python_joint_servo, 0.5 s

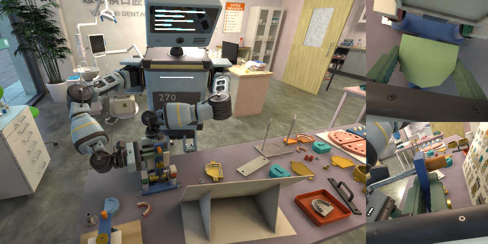R joints 99 34 -121 74 21 70 64, 480 -74 228, -26 97 1, 96 25 -12, 11. L joints 95 -7 -103 91 62 -89 116, 403 -96 104, 40 11 -91, 24 -97 -1, 77. Torso joints 506. Base. Camera 1057 -15 678, -87 5 -48, 4 100 2
right.servo_j([1.734, 0.595, -2.108, 1.297, 0.372, 1.227, 1.115])
right.gripper.move(0.011)
left.servo_j([1.656, -0.121, -1.795, 1.597, 1.076, -1.552, 2.029])
left.gripper.move(0.077)
torso.move(0.506)
base.move(0.000, 0.000, 0.000)

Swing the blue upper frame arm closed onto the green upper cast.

right.servo_j([1.733, 0.595, -2.107, 1.297, 0.371, 1.227, 1.113])
right.gripper.move(0.010)
left.servo_j([1.639, -0.110, -1.818, 1.602, 1.045, -1.512, 1.988])
left.gripper.move(0.074)
